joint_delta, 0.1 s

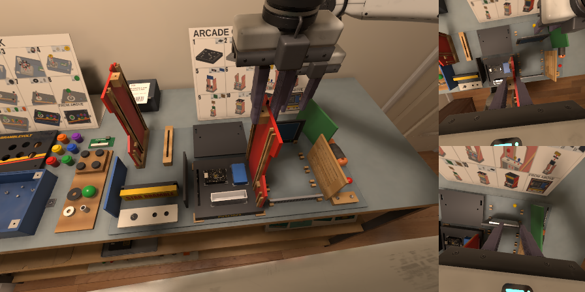R joints 108 41 -118 82 105 -77 37, 538 -279 155, 0 -1 -100, -3 -100 1, 46. L joints 120 -12 -103 70 -55 83 74, 397 -131 278, 0 0 -100, -3 -100 0, 23. Torso joints 388. Base. Head -8 54. Camera 143 -10 547, 58 -8 -81, -14 -99 0

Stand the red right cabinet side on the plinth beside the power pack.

L498501499502499497500477 B500500500
